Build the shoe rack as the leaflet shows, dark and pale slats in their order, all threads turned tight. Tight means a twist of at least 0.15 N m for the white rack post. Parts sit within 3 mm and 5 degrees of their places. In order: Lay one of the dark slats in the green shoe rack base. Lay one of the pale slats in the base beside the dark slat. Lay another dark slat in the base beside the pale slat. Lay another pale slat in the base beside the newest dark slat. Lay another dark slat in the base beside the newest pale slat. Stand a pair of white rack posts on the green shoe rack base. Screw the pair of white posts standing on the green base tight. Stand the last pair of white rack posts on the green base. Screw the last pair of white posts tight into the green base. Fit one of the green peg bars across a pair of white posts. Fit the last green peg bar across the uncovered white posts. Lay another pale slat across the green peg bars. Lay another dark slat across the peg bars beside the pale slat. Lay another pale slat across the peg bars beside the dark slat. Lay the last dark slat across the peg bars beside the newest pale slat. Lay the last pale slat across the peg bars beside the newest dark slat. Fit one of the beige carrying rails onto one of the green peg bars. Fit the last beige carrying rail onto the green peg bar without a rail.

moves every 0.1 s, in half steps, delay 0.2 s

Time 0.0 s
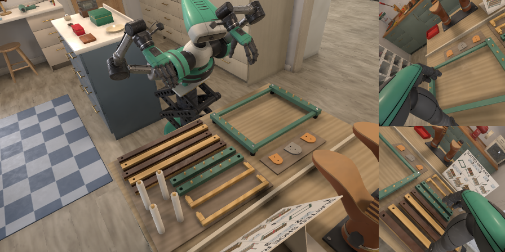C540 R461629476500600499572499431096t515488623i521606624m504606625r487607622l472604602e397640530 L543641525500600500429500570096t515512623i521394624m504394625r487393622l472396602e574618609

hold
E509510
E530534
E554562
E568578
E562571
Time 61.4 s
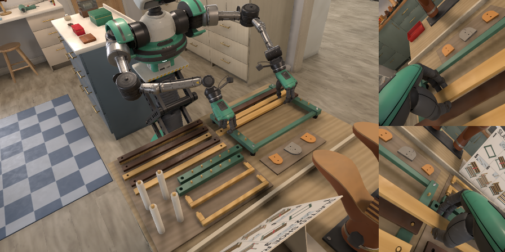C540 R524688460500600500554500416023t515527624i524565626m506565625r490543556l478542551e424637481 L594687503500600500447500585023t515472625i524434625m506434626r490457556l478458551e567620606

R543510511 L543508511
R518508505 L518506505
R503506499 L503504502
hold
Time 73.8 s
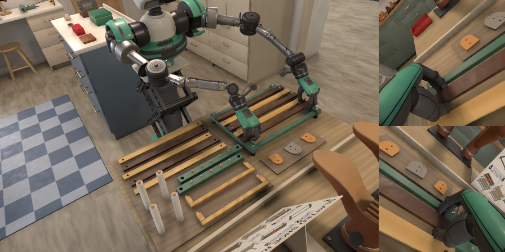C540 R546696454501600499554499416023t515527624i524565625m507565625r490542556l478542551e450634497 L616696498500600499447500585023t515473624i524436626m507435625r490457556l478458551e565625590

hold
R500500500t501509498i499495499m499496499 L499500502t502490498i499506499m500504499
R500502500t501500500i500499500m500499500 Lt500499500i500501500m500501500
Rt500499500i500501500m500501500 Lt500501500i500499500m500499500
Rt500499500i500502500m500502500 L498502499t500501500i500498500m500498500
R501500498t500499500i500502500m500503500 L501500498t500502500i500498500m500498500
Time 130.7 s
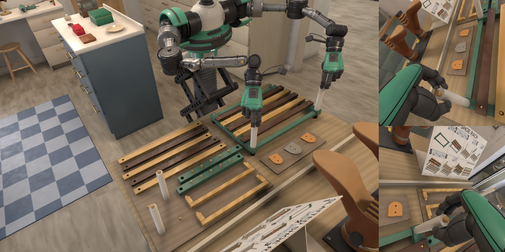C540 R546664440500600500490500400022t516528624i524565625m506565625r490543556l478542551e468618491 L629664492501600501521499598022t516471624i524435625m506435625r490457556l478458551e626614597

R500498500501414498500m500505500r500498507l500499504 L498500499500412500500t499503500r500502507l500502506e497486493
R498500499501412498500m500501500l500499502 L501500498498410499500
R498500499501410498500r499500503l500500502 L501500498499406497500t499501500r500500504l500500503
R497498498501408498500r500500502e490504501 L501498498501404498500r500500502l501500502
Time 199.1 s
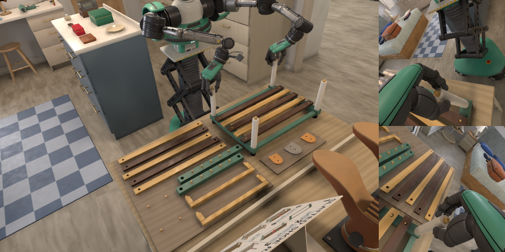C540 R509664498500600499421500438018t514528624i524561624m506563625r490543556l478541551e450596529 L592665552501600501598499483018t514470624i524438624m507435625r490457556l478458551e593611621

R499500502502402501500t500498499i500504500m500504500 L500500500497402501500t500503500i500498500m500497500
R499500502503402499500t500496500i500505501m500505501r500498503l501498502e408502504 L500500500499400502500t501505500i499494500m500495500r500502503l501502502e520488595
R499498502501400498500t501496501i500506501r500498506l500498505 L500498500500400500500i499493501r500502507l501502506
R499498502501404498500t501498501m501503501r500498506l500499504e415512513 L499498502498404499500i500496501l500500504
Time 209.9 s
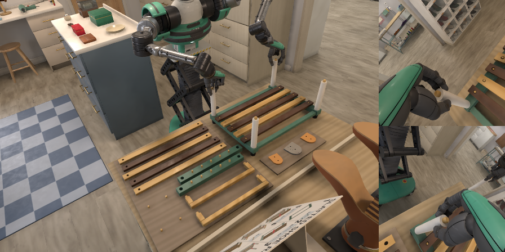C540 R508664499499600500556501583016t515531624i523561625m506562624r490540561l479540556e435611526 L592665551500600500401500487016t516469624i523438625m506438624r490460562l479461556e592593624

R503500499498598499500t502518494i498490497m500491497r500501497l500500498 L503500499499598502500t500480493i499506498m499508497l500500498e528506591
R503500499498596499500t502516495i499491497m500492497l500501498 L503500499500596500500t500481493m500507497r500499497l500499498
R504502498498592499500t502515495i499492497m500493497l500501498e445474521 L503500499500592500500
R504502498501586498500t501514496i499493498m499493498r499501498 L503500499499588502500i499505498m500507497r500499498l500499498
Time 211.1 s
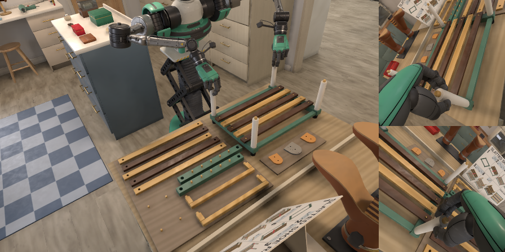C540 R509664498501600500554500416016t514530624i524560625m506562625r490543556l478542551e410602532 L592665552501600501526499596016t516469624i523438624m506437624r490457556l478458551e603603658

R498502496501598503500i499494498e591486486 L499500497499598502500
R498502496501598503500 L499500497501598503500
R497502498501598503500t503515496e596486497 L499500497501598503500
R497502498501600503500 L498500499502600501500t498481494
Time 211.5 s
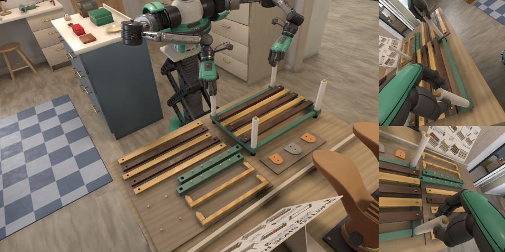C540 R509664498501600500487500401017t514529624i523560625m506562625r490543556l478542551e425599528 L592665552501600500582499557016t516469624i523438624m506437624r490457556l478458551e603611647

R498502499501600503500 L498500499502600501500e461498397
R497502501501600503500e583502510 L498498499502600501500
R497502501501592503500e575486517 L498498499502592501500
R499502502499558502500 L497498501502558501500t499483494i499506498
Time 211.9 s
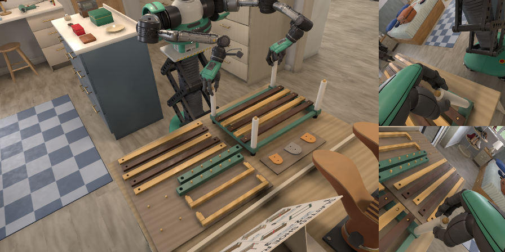C540 R509664498500600500424500435016t515530624i523560625m506562625r490543556l478542551e443599528 L592665552500600499599500487016t515468624i523438624m506437625r490457556l478458551e597613627

R499502502500522500500 L497498501501522498500
Li499505499m500508497
Lt500484495
R497502501502494501500t502511497i499495498 L497498501502494501500t500487496i499504499m500506498
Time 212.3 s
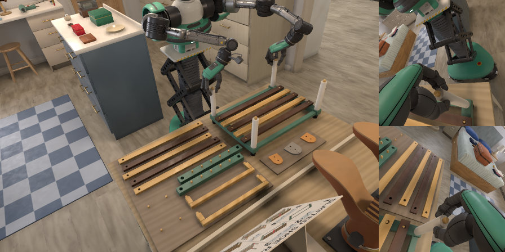C540 R509664498500600499406500465016t514530624i523560625m506562625r490543556l478542551e453597530 L592665552500600500589500454016t514469624i523438624m506437625r490457556l478458551e590612616

R500500500503460499500t500504499i500498499m500498499e477482499 L498498499500460500500t500496499i500501499m500502499
R500500500503422499500t500499500i500501500m500501500 L500498500501424498500t500501500i500499500m500499500
R499500502503404499500t500499500i500501500m500502500 L498498499500406500500i500499500e543492587
R499500502502402501500t500498500i500502500m500502500 L498500499498402499500t500502500i500498500m500499500
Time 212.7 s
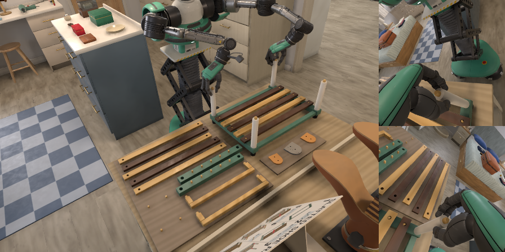C540 R509664498500600500415500447018t515529624i524561625m506563625r490543556l478542551e452596530 L592665552500600500596500473018t514469624i524437624m507436625r490457556l478458551e592612618

R500500500500402500500t499498500i500502500m500503500e421486500 L498500499498400499500t501502500i500498500m500498500
R500500500501402498500t499495500i500507500m500505500r500499501l500499501 L500498500497402501500t501506500i500495500m500495500r500501501l500501501
R499498502501404498500t500495500m500505500r500497503 L499498502497402501500i500495500r500501502
R499498502501404498500t500498500i500505500r500498506l501498505e410510509 L499498502498402499500i500497501r500502506l500501504e510482579
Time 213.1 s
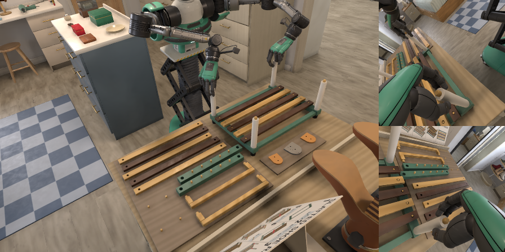C540 R509665498499600500473500404024t515526624i524564625m506566625r490543556l478542551e436592529 L592665551501600501590499544023t514472624i524435625m507434625r490457556l478458551e601611638

R499498502501408498500r500499504l501499504 L498498499498408499500i500499501r500501504l501503505
R500498500501412498500r500500503l501498504 L498498499498412499500i500499500l501502506
R501498498502416497500r500501504l501499503e442518514 L500500500500416500500r500502503e497476529
R499498497502418497500 L500500500499418502500r500502503l500499503
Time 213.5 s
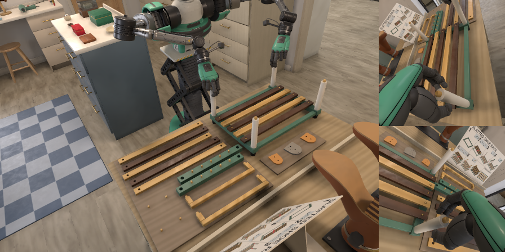C540 R509664499499600500541501409032t515523624i524570625m506570625r490540561l479540555e418594531 L592665552501600501540499592031t515477624i524430625m507430625r490459561l478461556e603608655

R499498497501420498500r500500503l500500502 L500500500498418499500r500501503l501500502
R501498498501422498500 L500498500498420499500e499498490
R501498498502422497500 L501498498500420500500r500499502
R500498500501418498500r500500501l500501501e504552491 L503500499501416498500e499498480
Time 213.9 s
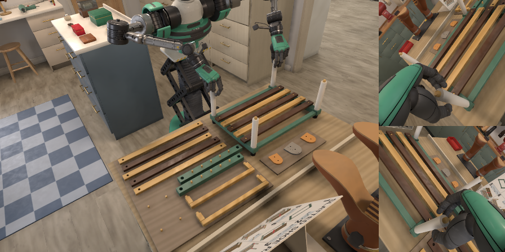C540 R509664499499600500586501450032t515523624i524570625m506570625r490540565l479538559e408598534 L592665552500600500480500598032t515477624i524430625m507430625r490461564l479461559e603604659

R499496497501414498500e520558485 L501498498501412498500e492484440
R497500498501408498500 L498500499501408498500
R497500501501404498500 L501500498501404498500
R500500500501402498500 L503500499503402499500e480492412
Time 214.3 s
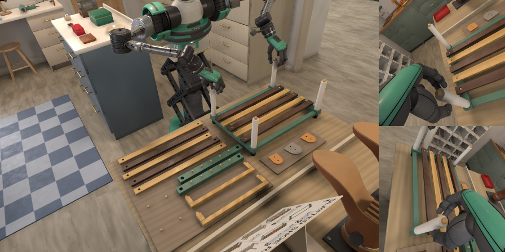C540 R509664498499600500600501509032t515523624i524570625m506570625r490540566l479539560e410608531 L592664552499600499426500568032t515477624i524430625m507430625r490460566l479461560e602603651

R500500500500402500500 L502500501503402499500e470484408
R500498500500402500500 L499500502503402499500
R500496500500402500500 L499498502503402499500e465502419
R499500502499402502500e609492503 L498500503503402499500e461488421
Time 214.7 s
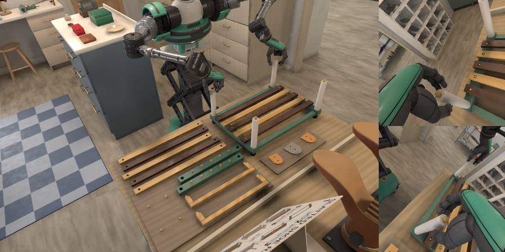C540 R508664498500600500568500573032t515523624i524570625m506570625r490540566l479539560e425613527 L592665551500600499400500502032t515477624i524430625m507430625r490460566l479461560e598600634

R498498499499402502500 L499498502501402498500e453476430
R499494497499426502500 L498496499501426498500
R498500499499466502500 L497498501500466500500e485496480
hold
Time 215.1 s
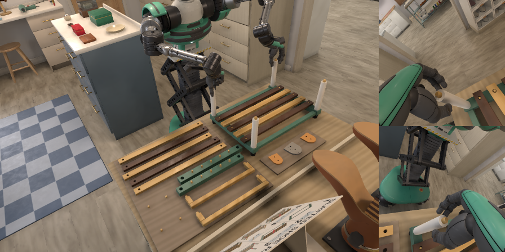C540 R508664499501600501504499600032t515523624i524570625m506570625r490540566l479539560e447612527 L592665552500600500423500436032t515477624i524430625m507430625r490460566l479461560e589598618

hold
R499498502
hold
Rt500503500i500498500m500498500 Lt500497500i500502500m500503500
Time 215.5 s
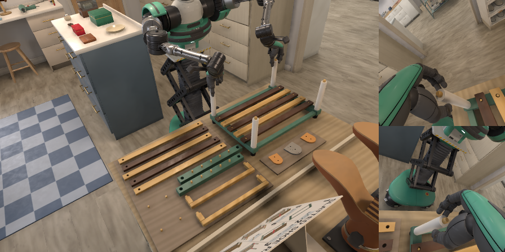C540 R508664499500600501496499600032t515523624i524570625m506570625r490540566l479539560e451612527 L592664552500600500428500430032t515477624i524430625m507430625r490460566l479461560e587597615

R501500503t500505500i500496500m500496500 L502500501t500495500i500507500m500504500
L502500501i500508500m500504500
R501500503t500504500i500496500m500496500 Lt500496500i500504500m500504500
Rt500499500i500496500m500496500 Lt500501500i500503500m500504500
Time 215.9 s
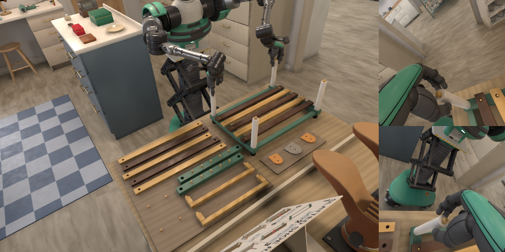C540 R508664499500600500496500600025t515527624i524567625m506567625r490540566l479539560e451612527 L592665552500600500428500430025t515474624i524434625m507433625r490460566l479461560e587597615

Ri500496500m500496500 Lt501491498i499502500m499503499r500500499l500500499
R499500502499510502500t501505499i500499500m500499500 L501500503502510501500t502478493i499508497m499507496r500500497l500500497
R501500503499544502500t502519495i499494498m500495497r500500497l500500498 L502500501502544501500t503470488i498512495m499511494
R502500501498578499500t503530489i498489496m500489495e420496490 L503500502500578500500t503473489r500500497l501500497
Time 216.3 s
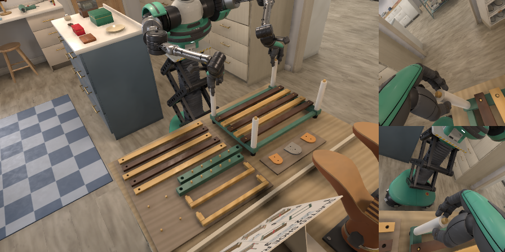C540 R508664499500600500497500600021t515526624i524562625m506563625r490540566l479539560e451612527 L592665552500600500427500431019t515471624i523438625m506437624r490460565l479461559e587597615

R501498503498594499500t504532487i498487495m500487494r500500497l501500497 L503498502500594500500t503473489i498512496m500511496r500500497l501499497
R501498503500598500500t504529488i498486495r500500497 L503500502499598502500e530480571
R503498502500600500500t504527489i498487495r500500497l501501498e397494506 L503500499499600502500t502474490r500500497l500500498
R503498499500600500500t504525490i498489496m499488495r500500497l500500498 L503500499499600502500t502476491i498511496m500510496l500500498
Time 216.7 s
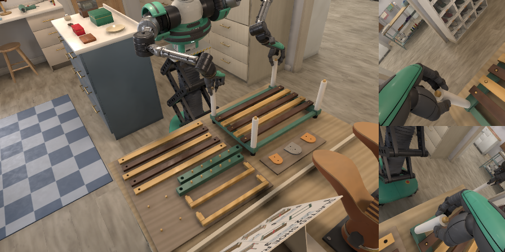C540 R508664499499600499551501586015t514531623i524562625m507562624r490540563l479539557e437612526 L592665552500600501402500481015t516469623i523439624m506438624r491460561l479461555e592594623

R503500499499600497500t504523492i498490497m499489496r500500497l500500498e413482519 L503500499499598502500t501478493i498510497m500509497r499499497l500500498
R503500499499598497500t503520493i498491497m499491496l500500498 L501502498499598502500t501480493i499509497m500507497l500499498
R503500499498592499500t503518494i498492497m499492497r500501497l500501498 L501502498499594502500t500482494i499508497
R504500498500586500500t502516495i499493498m500493497l500501498 L501502498499588502500t500484495i499507498m499505498r500499499l500499499
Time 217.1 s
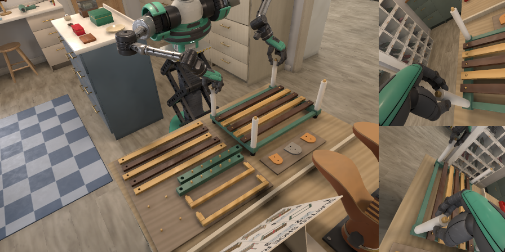C540 R508664499499600500596501528016t515531624i524562625m506562624r490540559l479540554e417610529 L592665552500600501414499551016t515469624i523439625m506438624r490460558l479460553e598593640

R504500498500584500500t502515496i499494498m500494498l500501498e477474513 L499502497499584502500t500485495l500499499e506518555
R504500498500584500500r499501499 L499502497497582501500r500499499
R502500497500582500500l500501499 L501502498497582501500t501484495m500506498r500499499l500499499
R502500497499580502500t503516495r500501499e512500496 L501502498499580502500t502482494r500498499
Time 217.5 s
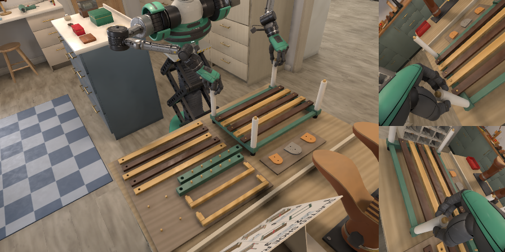C540 R509664499499600500594501465016t514530624i524561625m506562624r490541557l478541552e407605533 L592665551500600501463499593016t515470624i524439625m505438624r490459557l478459551e602597655

R502502497499580502500r500502499 L499502497500580500500t502481494i499507497
R501502496499584502500 L501502498500582500500t501481494e506544484
R501502496499588502500e557484483 L501502498501586503500
R502500494499592502500t504517495m500493497 L501502498501592503500
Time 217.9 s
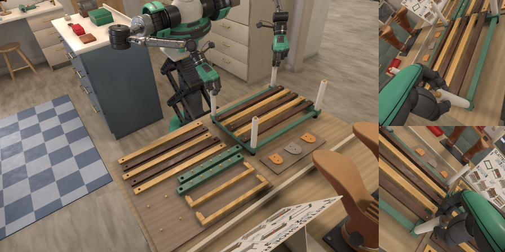C540 R509664499500600501558500419016t514530624i524561624m506562624r490543556l478542551e409604532 L592665552501600500522499598016t515470624i524440624m505439624r490457556l478458551e603601658

R502500494498596503500 L499500497500598500500t501480493i498509497m500507497e495520432
R499500494499600504500 L499500497502600501500
R499500494501600503500e595486494 L498500499502600501500t500480493
R499502497501600503500 L498502499502600501500e472508402
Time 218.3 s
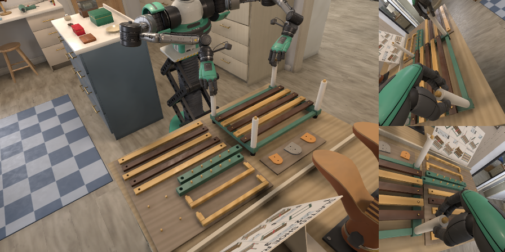C540 R509664499501600500493500400016t515530624i524561624m506562624r490543556l478542551e423601528 L592665552501600500579499561016t515469624i524439624m505438624r490457556l478458551e603609648

R499500497498600503500 L500498500502598501500
R498500499499600504500e585500509 L500498500503598499500
R497500501501598503500e584478518 L500498500503598499500
R497500501501570503500 L499498502503572499500
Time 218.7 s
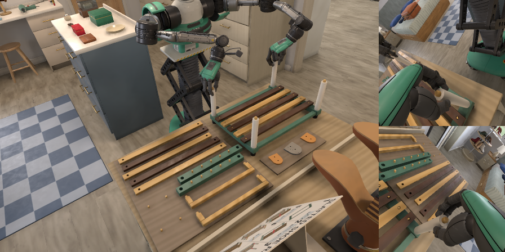C540 R509664498501600499428500430016t514531624i524561624m506562624r490543556l478542551e442600527 L592665552500600499600500493015t515469623i524439624m505438624r490457556l478458551e597611629

R498498499501532503500t508517495e523494508
L499496502504508498500
R497498501502502501500
L499498502
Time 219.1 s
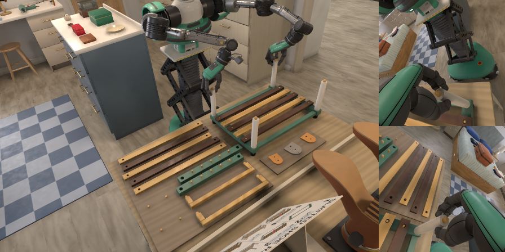C540 R509664498500600499407500464016t511531624i524561624m506563624r490543556l478542551e453597530 L592665552499600499589500455015t516469624i524438625m505438624r490457556l478458551e590612616

Rt508515496 Lt498483494m500507498
Rt504507498i499498499m500497499 Lt499492498i499504499m500503499
Rt499500500i500501500m500501500 Lt500501500i500499500m500499500
Rt500499500 Li500499500
Rt500499500i500502500m500502500 Lt500501500i500498500m500498500
